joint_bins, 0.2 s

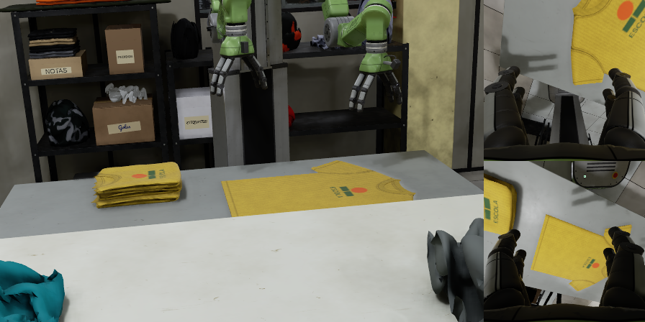R joints 22 -42 69 90 108 161 -4, 341 -304 270, 0 0 -100, 0 100 0, 126, tips 18 -74 147, 18 74 147, -18 74 147, -18 -74 147. L joints -19 26 -3 88 124 143 -128, 525 49 201, 0 0 -100, 0 -100 0, 126, tips 18 74 147, 18 -74 147, -18 -74 147, -18 74 147. Torso joints 845. Base. Camera 1992 -1239 628, -83 47 -29, 50 86 -5

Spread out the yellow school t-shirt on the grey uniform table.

128 129 128 127 128 128 128 255 128 128 128 128 128 128 128 128 128 128 128 128 128 129 128 127 129 127 129 255 128 128 128 128 128 128 128 128 128 128 128 128 128 142 126 114
